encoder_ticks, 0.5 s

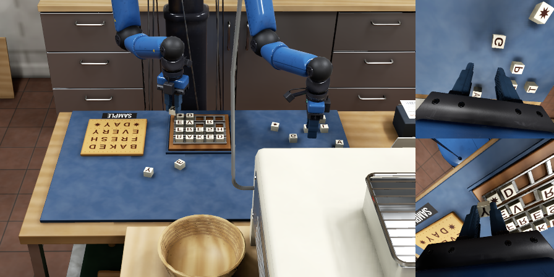R joints -32 -1 114 -1 -114 53, 363 -40 79, 0 -1 -100, 36 93 -1, 23. L joints 25 17 90 0 -107 60, 490 407 72, 0 0 -100, -100 9 0, 44. Torso joints 771. Base. Camera 2104 35 1203, -81 2 -58, 2 100 1
1683,2033,3349,2041,756,2653,23,2334,2237,3076,2050,827,2726,44,771,0,0,2048

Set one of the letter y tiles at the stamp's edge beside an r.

1533,2155,3202,2048,784,2582,0,2428,2332,2917,2048,897,2618,44,771,0,0,2048
